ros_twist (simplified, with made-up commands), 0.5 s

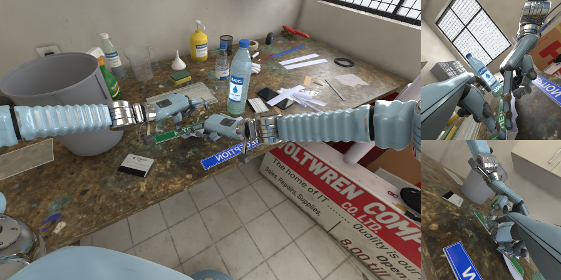R 501 158 950, 5 14 -99, 31 94 15, 0, tips 35 119 86, 32 167 128, 6 62 69, -9 58 63, -21 57 57. L 551 227 993, 28 -20 -94, -77 54 -35, 70, tips 17 -26 127, 16 -155 127, 7 -69 82, -9 -63 71, -21 -61 63. Head 17 49. Camera 102 24 1436, 63 20 -75, 30 -96 0

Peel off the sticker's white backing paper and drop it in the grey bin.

right_twist: {linear: {x: 0.003, y: -0.010, z: 0.015}, angular: {x: 0.00, y: 0.00, z: 0.00}}
right_gripper: {position: 0.000}
right_thumb: {thumb_x: 0.000, thumb_y: 0.000, thumb_z: 0.000}
right_index: {index_x: 0.000, index_y: 0.000, index_z: 0.000}
right_middle: {middle_x: 0.000, middle_y: 0.000, middle_z: 0.000}
right_ring: {ring_x: 0.000, ring_y: 0.000, ring_z: 0.000}
right_little: {little_x: 0.000, little_y: 0.000, little_z: 0.000}
left_twist: {linear: {x: 0.004, y: -0.002, z: -0.049}, angular: {x: 0.00, y: 0.00, z: 0.00}}
left_gripper: {position: 0.070}
left_thumb: {thumb_x: 0.000, thumb_y: 0.000, thumb_z: 0.000}
left_index: {index_x: 0.000, index_y: 0.000, index_z: 0.000}
left_middle: {middle_x: 0.000, middle_y: 0.000, middle_z: 0.000}
left_ring: {ring_x: 0.000, ring_y: 0.000, ring_z: 0.000}
left_little: {little_x: 0.000, little_y: 0.000, little_z: 0.000}
head: {pan: 0.00, tilt: 0.00}
